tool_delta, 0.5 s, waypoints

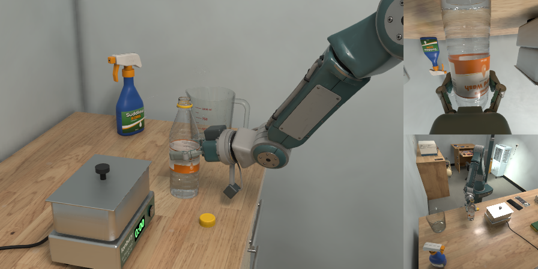R -36 392 852, -86 26 43, -45 -1 -89, 57. Camera 1403, 1 39 92, 100 -2 0

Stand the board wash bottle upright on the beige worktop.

R500500500500500500513
